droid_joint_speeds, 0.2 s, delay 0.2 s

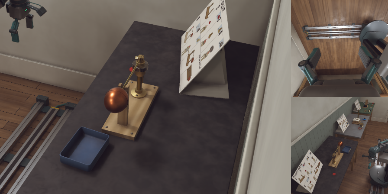R joints -69 112 73 101 0 -112 69, 261 550 166, 0 0 -100, 0 -100 0, 96. Torso joints 488. Camera 1102 -753 1092, -20 75 -63, 95 30 5

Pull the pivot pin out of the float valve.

[0.11, 0.01, 0.015, 0.015, 0.00, -0.01, -0.11, 0.00, 0.000]
